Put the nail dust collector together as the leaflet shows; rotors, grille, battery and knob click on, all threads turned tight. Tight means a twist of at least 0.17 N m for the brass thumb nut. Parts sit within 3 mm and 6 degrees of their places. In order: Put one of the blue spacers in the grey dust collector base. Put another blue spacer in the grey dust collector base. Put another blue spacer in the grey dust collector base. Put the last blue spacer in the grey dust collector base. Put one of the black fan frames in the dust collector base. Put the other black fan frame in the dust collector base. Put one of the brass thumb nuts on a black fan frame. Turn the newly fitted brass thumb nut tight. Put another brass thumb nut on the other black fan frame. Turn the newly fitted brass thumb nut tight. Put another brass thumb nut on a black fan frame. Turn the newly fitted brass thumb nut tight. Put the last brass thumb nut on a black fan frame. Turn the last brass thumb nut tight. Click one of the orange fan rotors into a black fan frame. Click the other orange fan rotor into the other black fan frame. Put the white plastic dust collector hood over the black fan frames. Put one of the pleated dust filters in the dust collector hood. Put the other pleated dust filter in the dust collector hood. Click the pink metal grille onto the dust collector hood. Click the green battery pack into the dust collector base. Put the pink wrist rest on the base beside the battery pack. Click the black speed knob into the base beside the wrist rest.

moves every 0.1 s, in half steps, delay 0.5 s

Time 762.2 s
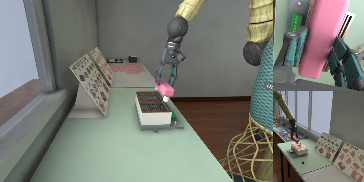C521 R541550424488599499401488490051e612395444

R512570503
R508562503
R504546500
R502524498
hold
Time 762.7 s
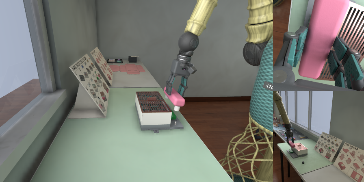C521 R554567429487599498401487491051e605398440

hold
hold
R500504502500500502500
R500512502
R500514500
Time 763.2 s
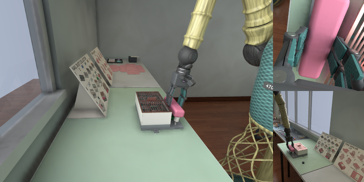C521 R555578429487599499401487491051e595405436

R500512500
R500512500
R500512500
R500508500
hold
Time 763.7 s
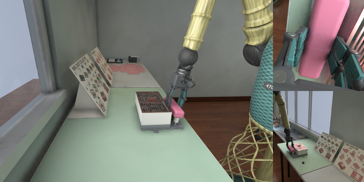C521 R555580429486599498401486491051e593406436

R500502502500500500500
hold
R500504502500500500510
R500502502500500500504
hold
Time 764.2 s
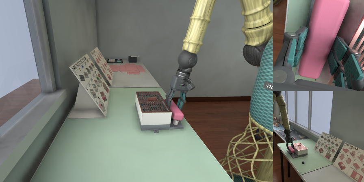C521 R555582429486599499401486491051e591408434

R498500500
R502502498
R502498498
R502496498
R504490499
R504484499
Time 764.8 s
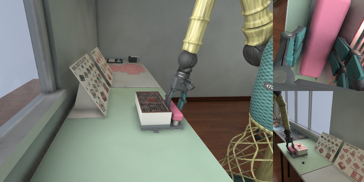C521 R555582429486599499401486491056e590408435

R506480501
R506478501
R504474500
R504472500
R504482500
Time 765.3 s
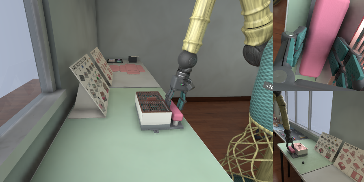C521 R555581429486599499401486491056e592407435

hold
hold
hold
R502500500
R502496500500500500483
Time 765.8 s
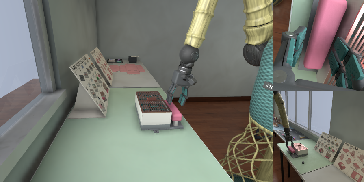C521 R556575429486599499401486491055e599402437

R500482504
R496470514500498500500
R491472539500492498500e515484554
R482484566502486496500e498494578
R473498587502484496500
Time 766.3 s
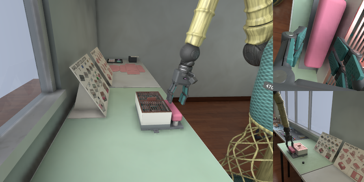C521 R557575430486599499401486491055e599402437

R472506595502482496500
R476506598503480494500
R476508598505480495500
R474508600504480497500
R474508600504480497500
